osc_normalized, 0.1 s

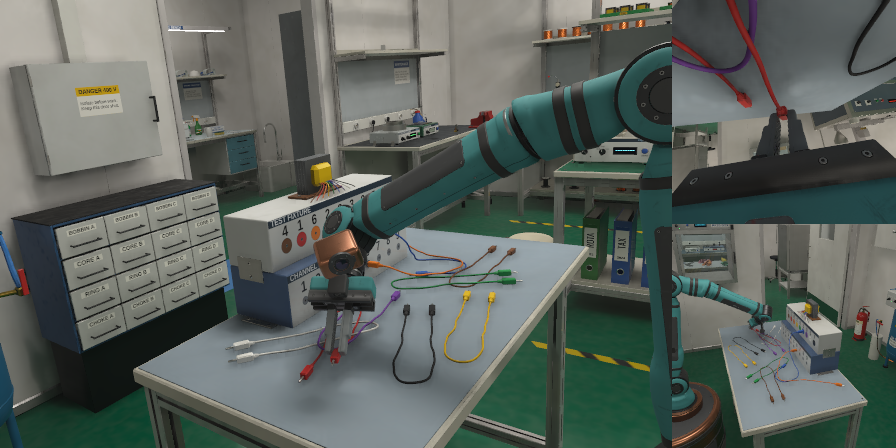R 543 247 52, -37 64 -67, -87 -50 0, 12. Camera -41 804 481, 68 -68 -26, -72 -69 -9

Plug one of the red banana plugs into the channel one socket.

[0.008, -0.063, 0.113, 0.010, -0.001, -0.198, 1.00]
